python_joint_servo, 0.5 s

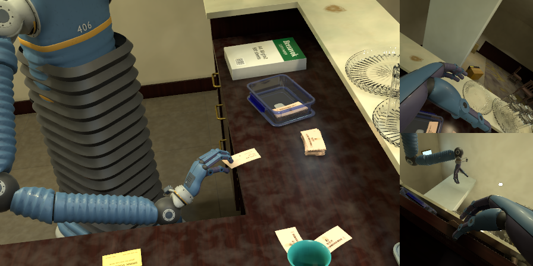R joints 40 37 -73 87 -157 -48 -151, 662 21 762, 29 94 -19, 6 18 98, 35, tips 15 17 144, 23 67 142, 6 67 142, -10 67 138. L joints 74 65 -52 134 -153 104 -24, 670 364 1257, 92 -18 -34, -14 -98 13, 116, tips 15 27 139, 23 -111 142, 6 -111 142, -11 -111 137. Torso joints 365. Camera 1544 -929 1755, -60 58 -55, 74 66 -11
right.servo_j([0.702, 0.639, -1.266, 1.525, -2.743, -0.844, -2.637])
right.gripper.move(0.035)
right.move_thumb(0.015, 0.017, 0.144)
right.move_index(0.023, 0.067, 0.142)
right.move_middle(0.006, 0.067, 0.142)
right.move_ring(-0.010, 0.067, 0.138)
left.servo_j([1.296, 1.128, -0.901, 2.346, -2.670, 1.817, -0.415])
left.gripper.move(0.116)
left.move_thumb(0.015, 0.027, 0.139)
left.move_index(0.023, -0.111, 0.142)
left.move_middle(0.006, -0.111, 0.142)
left.move_ring(-0.011, -0.111, 0.137)
torso.move(0.365)

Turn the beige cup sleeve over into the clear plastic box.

right.servo_j([0.706, 0.626, -1.266, 1.517, -2.744, -0.836, -2.639])
right.gripper.move(0.016)
right.move_thumb(0.015, 0.027, 0.144)
right.move_index(0.023, 0.057, 0.142)
right.move_middle(0.006, 0.057, 0.142)
right.move_ring(-0.010, 0.057, 0.138)
